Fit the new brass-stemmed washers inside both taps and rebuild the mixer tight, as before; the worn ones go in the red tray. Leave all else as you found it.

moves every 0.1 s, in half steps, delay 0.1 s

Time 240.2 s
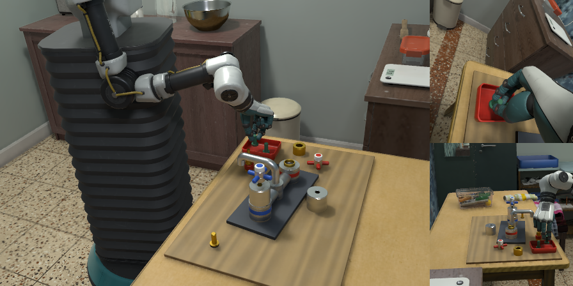C530 R519656524500600499574501568003t515536625i524553626m506555625r490541559l478541554e428613529

R499512502
R501508502
R501506502t501507498m501498499
hold
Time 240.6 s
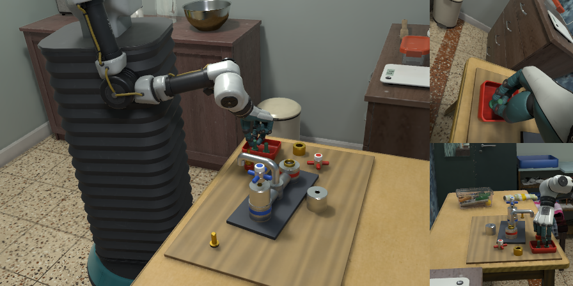C530 R519660524500600499574500568003t515536625i524553626m506555625r490541559l478541554e428613529

hold
hold
Rt501503499i499498499m500498499
R499496502t500499500i500499500m499500500
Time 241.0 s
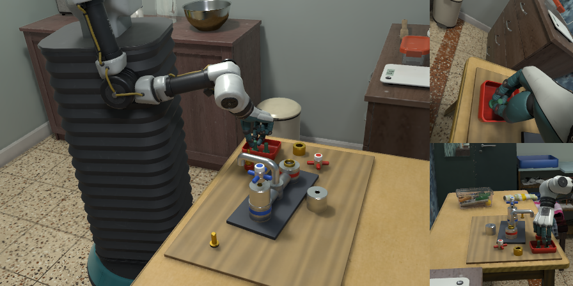C530 R519660524500600499574500568003t515536625i524553626m507555625r490541559l478541554e428613529

Rt500498500i500502500m500502500
R499492502t500496500i500504500m500504500
R499482502t500490500i500514500m500511500r500500502l500500501
R499468502500502500500t500492500i500512500m500509500r500499504l500500502
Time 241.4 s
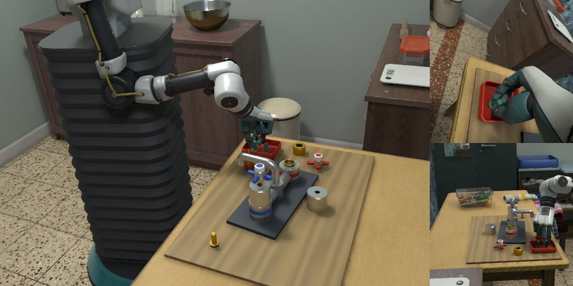C530 R519659524500600499574500568010t515533625i524556626m507558625r490541559l478541554e428613530

R499448502500508500500t500497500i499507500r500499505
R499428502500514500500m500501500r500499504l500500502
R500410500500524500500r500500502
R497400495500532500500r500500502l500500502
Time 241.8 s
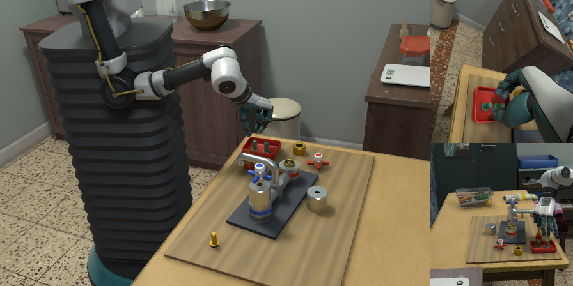C530 R519648524500600499578500562024t515527625i524566626m506566625r490540565l478541556e428613530

R490410470500536500500
R481432443499536502500l501498503
R474460417499536502500l501498502
R469480406500538500500l500499501
